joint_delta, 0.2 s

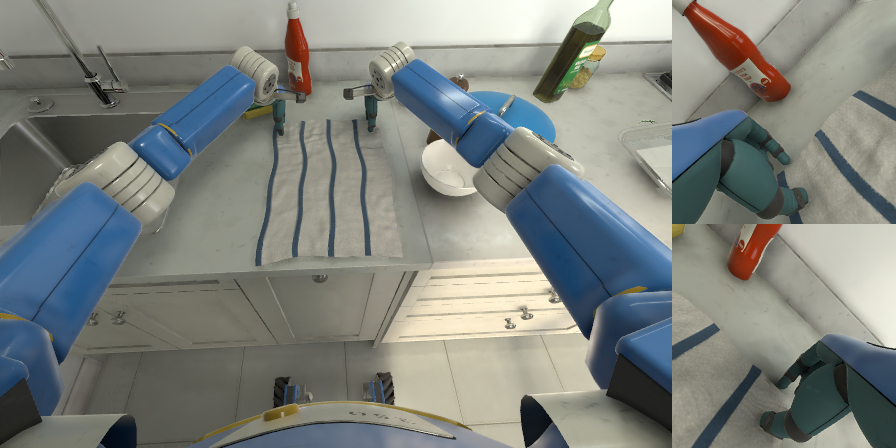R joints 66 23 -47 46 41 -59 34, 790 -119 925, 0 0 -100, 100 0 0, 19, tips 15 23 124, 15 71 125, 6 44 74. L joints 65 23 -46 49 39 -59 35, 785 113 925, 1 0 -100, -100 1 -1, 20, tips 15 -23 124, 15 -71 126, 6 -44 75. Torso joints 641. Base. Camera 122 -3 1421, 57 -2 -82, -4 -100 0

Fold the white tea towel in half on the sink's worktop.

R500494499485500509496494t500504500i500495500m500500500 L501493499484502506494494t501497500i500506500m500500500 B500500500
